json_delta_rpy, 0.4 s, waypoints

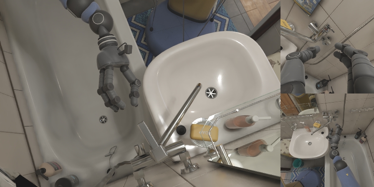R 847 -15 1160, 75 66 -10, 54 -51 67, 43, tips 0 -33 177, 15 32 178, -15 32 178. Camera 945 81 1880, -19 -9 -98, -41 91 -1

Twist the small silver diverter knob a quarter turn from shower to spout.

{"arm": {"position": {"x": 21.9, "y": 16.0, "z": -21.9}, "rotation": {"roll": 25.7, "pitch": 14.5, "yaw": 5.2}, "thumb": {"thumb_x": 0.0, "thumb_y": -0.3, "thumb_z": 0.1}, "index": {"index_x": 0.0, "index_y": 0.3, "index_z": 0.1}, "middle": {"middle_x": 0.0, "middle_y": 0.3, "middle_z": 0.1}}}
